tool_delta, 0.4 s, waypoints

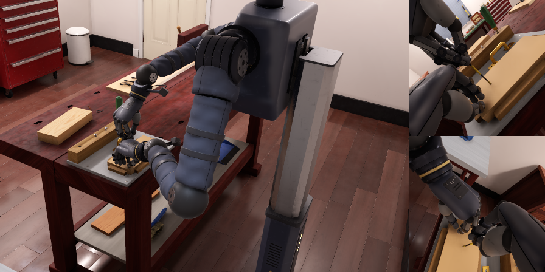R -199 737 1236, 7 100 0, -66 5 -75, 0, tips 12 45 122, 21 45 124, 5 52 125, -12 46 121, -27 49 109. L -201 811 1197, -26 92 28, 63 38 -68, 1, tips 14 -39 124, 21 -55 126, 4 -55 125, -12 -56 122, -28 -58 109. Base. Camera 848, 4 50 87, 100 -7 0

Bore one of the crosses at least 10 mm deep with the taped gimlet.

R492514498500500584500t510534479i498480489m500487493r501496498l500501500 L499505507499500500517t501517504i500500500m500500500 B500500500
